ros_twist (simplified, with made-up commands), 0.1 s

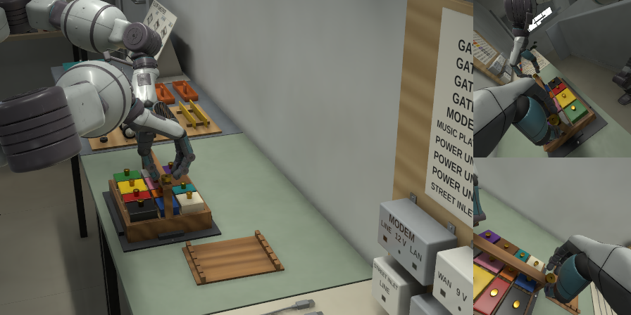R 674 -134 1027, 0 -2 -100, 100 -3 0, 28, tips 21 34 153, 34 82 155, 9 82 154. L 677 129 1025, -1 2 -100, 12 99 2, 28, tips 21 -34 153, 33 -82 154, 9 -82 154. Base. Camera 364 -1604 1708, 29 87 -40, 95 -32 -2

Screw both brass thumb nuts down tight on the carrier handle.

right_twist: {linear: {x: 0.002, y: -0.003, z: -0.001}, angular: {x: -0.01, y: -0.02, z: 1.40}}
right_gripper: {position: 0.028}
right_thumb: {thumb_x: 0.000, thumb_y: 0.000, thumb_z: 0.000}
right_index: {index_x: 0.000, index_y: 0.000, index_z: 0.000}
right_middle: {middle_x: 0.000, middle_y: 0.000, middle_z: 0.000}
left_twist: {linear: {x: 0.000, y: 0.003, z: -0.008}, angular: {x: 0.06, y: 0.02, z: 1.47}}
left_gripper: {position: 0.028}
left_thumb: {thumb_x: 0.000, thumb_y: 0.000, thumb_z: 0.000}
left_index: {index_x: 0.000, index_y: 0.000, index_z: 0.000}
left_middle: {middle_x: 0.000, middle_y: 0.000, middle_z: 0.000}
cmd_vel: {linear: {x: 0.000, y: 0.000}, angular: {z: 0.00}}
